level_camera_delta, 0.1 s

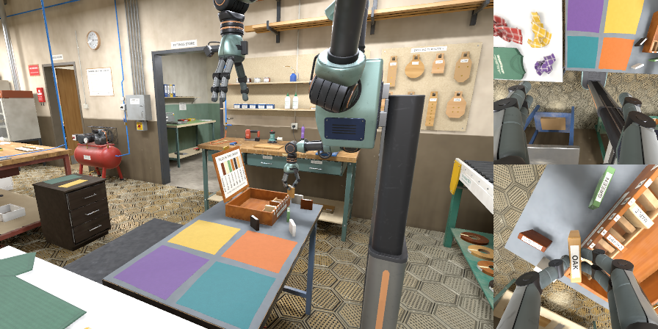R 256 510 1511, 0 100 0, -96 0 -27, 11, tips 0 -15 145, 12 13 146, -12 13 147. L -37 -4 751, 0 100 0, 44 0 90, 126, tips 0 75 145, 12 -74 147, -12 -74 147. Base. Camera 1458, 0 24 97, 100 0 0

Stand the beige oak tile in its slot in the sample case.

R488500509500482500489t500517493i500489496m500486494 L500500500500500500500 B500500500
